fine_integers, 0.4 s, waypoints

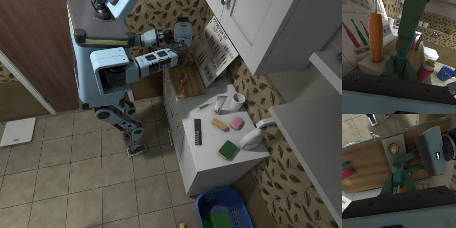R 520 68 116, 2 0 -100, 21 98 0, 27. L 520 70 60, 7 -98 -21, -100 -7 -1, 27. Base. Camera 11 -904 974, 23 50 -84, 92 -39 1
52049,6830,11570,3232,31074,13,2673,51999,6987,6032,14170,-13290,11515,2675,0,0,0

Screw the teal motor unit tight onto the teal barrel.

52019,6786,11558,16974,26222,194,2285,52003,7004,6018,14188,-13295,11511,0,5,16,5
